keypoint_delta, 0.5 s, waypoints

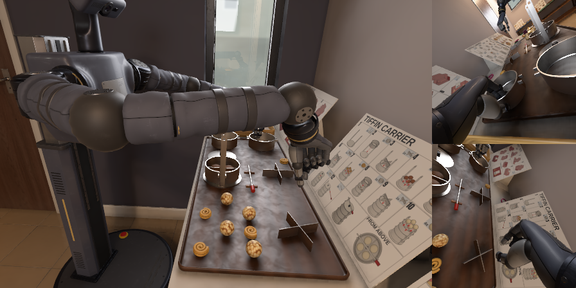R 215 284 479, 14 99 -9, 58 -1 81, 10, tips 15 29 125, 15 65 125, 6 44 74, -10 40 66, -21 39 60. L 214 414 1100, 11 93 -36, -28 37 88, 0, tips 15 -40 124, 24 -55 125, 6 -56 125, -10 -43 56, -22 -42 51. Base. Camera 454, 1 39 92, 100 -3 0

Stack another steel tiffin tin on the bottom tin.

R508612489502500494503500505t500500500i500500500m500500500r500500500l500500500 L500500500498501504501498496t502481493i498509496m500508496r500501500l501500500 B500500500
